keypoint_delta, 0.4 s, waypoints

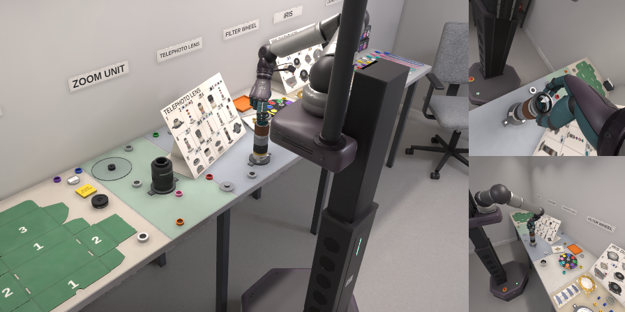R 140 839 1503, 0 100 0, -23 0 -97, 51, tips 15 13 124, 24 80 125, 6 79 125, -10 42 56, -22 42 51. Base. Camera 1056, 2 57 82, 100 -3 0

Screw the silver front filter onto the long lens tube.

R500512501493500484499500513t501515498i500491499m500493499r499500501l500500500
